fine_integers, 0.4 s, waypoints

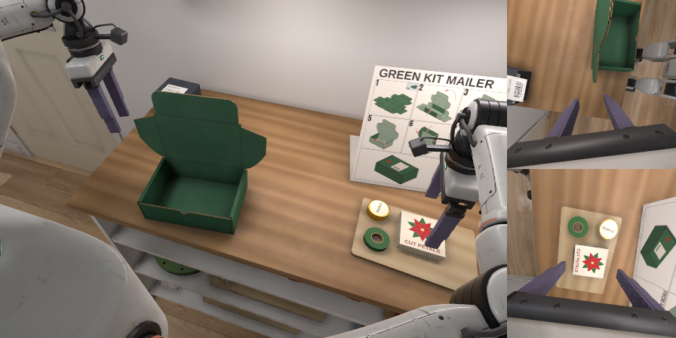R 519 -542 88, 0 -9 -100, 100 -5 0, 123. L 507 208 177, -7 -11 -99, -94 -33 10, 60. Base. Camera 57 -288 647, 63 21 -75, 31 -95 0
51868,-54220,8802,22282,21225,-1006,12294,50738,20847,17692,24582,-17415,147,5970,0,0,0

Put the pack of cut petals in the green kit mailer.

51945,-54172,2573,22187,21321,-1001,12294,50739,20846,17685,24582,-17415,149,5970,1,-1,0
